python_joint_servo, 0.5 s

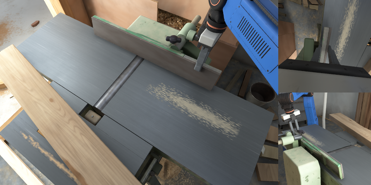R joints 43 17 75 7 95 -43, 778 -499 892, 0 18 -98, 0 98 18, 28. Camera 696 -12 1486, 32 -38 -87, -83 -56 -6
arm.servo_j([0.754, 0.290, 1.314, 0.128, 1.660, -0.751])
arm.gripper.move(0.028)

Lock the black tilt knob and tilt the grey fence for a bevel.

arm.servo_j([0.758, 0.295, 1.279, 0.128, 1.689, -0.742])
arm.gripper.move(0.050)
